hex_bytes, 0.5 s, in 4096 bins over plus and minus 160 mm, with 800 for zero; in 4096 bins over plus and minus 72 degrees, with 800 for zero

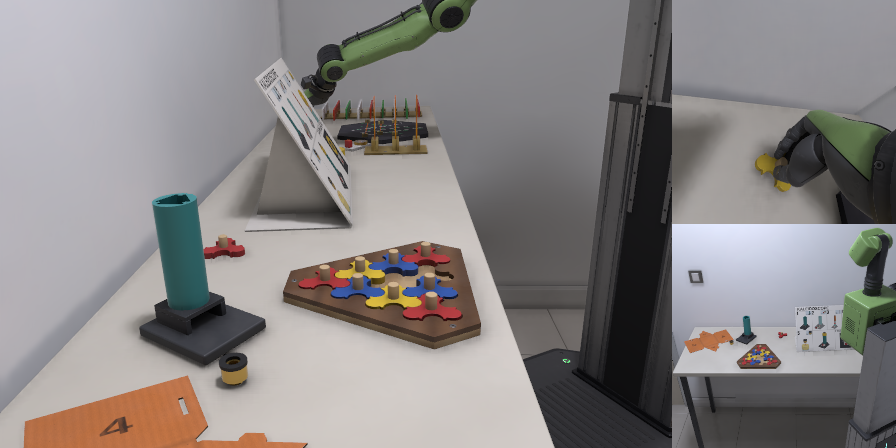R -96 319 1493, 0 100 1, -67 -1 74, 9, tips 15 34 124, 24 58 126, 7 59 125, -10 41 66. Base. Camera 344, -1 35 94, 100 4 0

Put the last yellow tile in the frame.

800800800800800800FFF80B8647D87EE7D97F07F47E97F28008007D8800800800
